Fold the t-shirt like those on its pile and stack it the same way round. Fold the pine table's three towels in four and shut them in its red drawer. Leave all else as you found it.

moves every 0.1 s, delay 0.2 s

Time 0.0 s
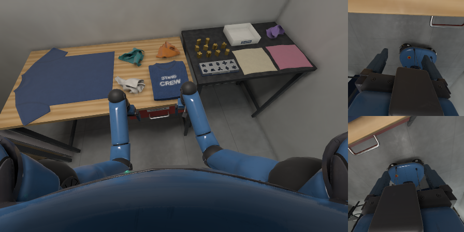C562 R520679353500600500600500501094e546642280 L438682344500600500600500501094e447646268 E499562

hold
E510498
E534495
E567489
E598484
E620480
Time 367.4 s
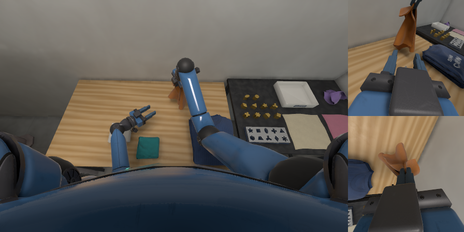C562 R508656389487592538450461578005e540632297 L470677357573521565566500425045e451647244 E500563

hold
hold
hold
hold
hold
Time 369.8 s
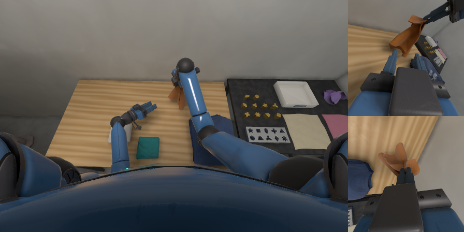C562 R508656389487592538450461578005e540632297 L472673364574522563564451441042e449648251 E500563

L505495509488497490500
L504496509488497490500
L504496509488498490500
L505496509488498490500
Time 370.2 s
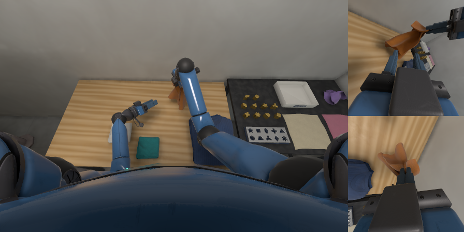C562 R508656389487592538450461578005e540632297 L474671369575521562555429457042e448647255 E500563

L506496509488497490500
L505495509488497490500
L505496509488497490500
L507496510489497490500
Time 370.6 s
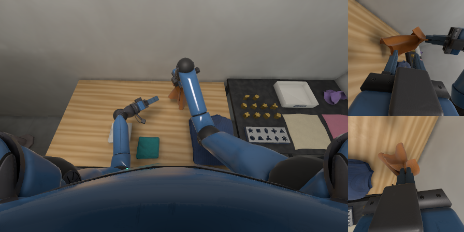C562 R508656389487592538450461578005e540632297 L477669373576521561546416472042e447647260 E500563

L508495510489498490500
L508496510488498490500
L509497510488497490500
L510496510488497490500
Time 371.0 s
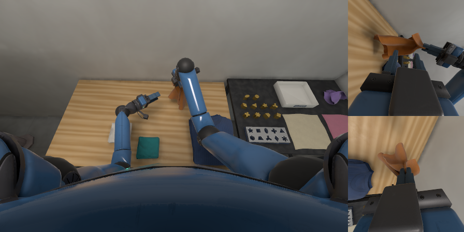C562 R508656389487592538450461578005e540632297 L480667377577520560532406490042e447646264 E500563

L511496510488497489500
L512496511488497489500
L511496512488497490497
L512496511488498490500
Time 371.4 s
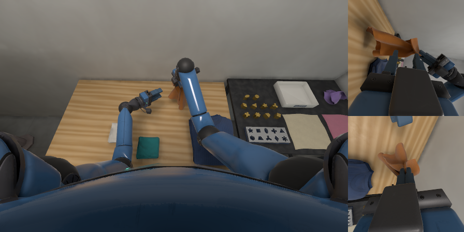C562 R508656389487592538450461578005e540632297 L484666382578519560516402510042e447646268 E500563

L512496511488498490500
L512498510489498491500
L511497509491498492500
L508498506493498494500
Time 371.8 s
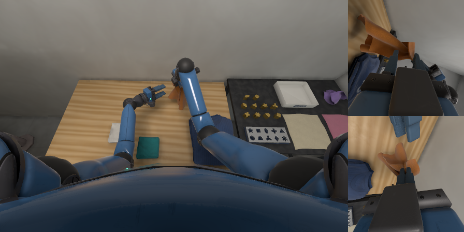C562 R508656389487592538450461578005e540632297 L491664388578518559499405530039e448644274 E500563

L505498504496499496500
L502499502
hold
hold
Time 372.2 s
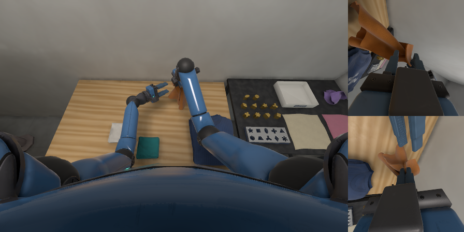C562 R508656389487592538450461578005e540632297 L493664390579517559492407537039e448644276 E500563

L502500501
L504500503
L506500506
L507500508
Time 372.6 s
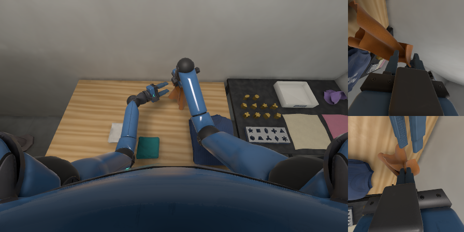C562 R508656389487592538450461578005e540632297 L494664391579517559492407537039e449643277 E500563

L509501509
L511501510
L511501510499499500500
L511501510499499500497
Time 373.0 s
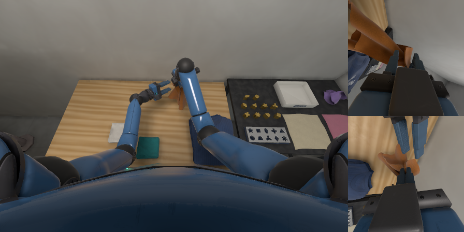C562 R508656389487592538450461578005e540632297 L498664395579517559492407537039e450642281 E500563

L512501510500500500500
L511501510
L510501508
L509500507
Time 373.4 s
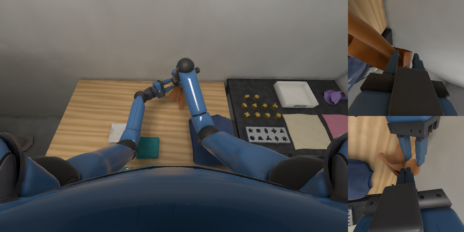C562 R508656389487592538450461578005e540632297 L504665400578517560492408537036e452640286 E500563

L507500505
L505500503
L502500501
hold
